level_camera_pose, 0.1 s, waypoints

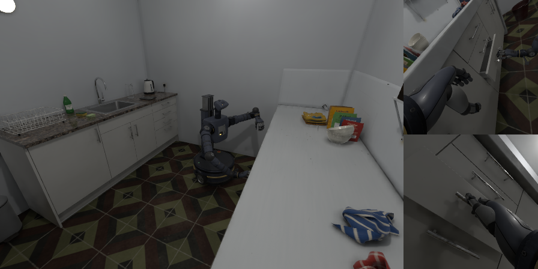R 492 1119 1442, 82 41 -40, 37 -91 -18, 0, tips 65 96 80, 23 82 105, 5 84 111, -14 80 106, -24 37 55. L 610 773 1855, 3 98 -17, -16 18 97, 60, tips 15 -9 124, 21 -84 125, 4 -85 125, -12 -85 122, -28 -87 110. Base. Camera 1525, -1 41 91, 100 1 0
R623780610582541460537409482000t500500500i500500500m500500500r500500500l500500500 L653693714503598483484518597060t500500500i500500500m500500500r500500500l500500500 B500500500

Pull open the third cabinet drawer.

R615780615582541460536409482000i500499500m500501501r500498500l500501501 L653693714503598482483518597060 B500500501
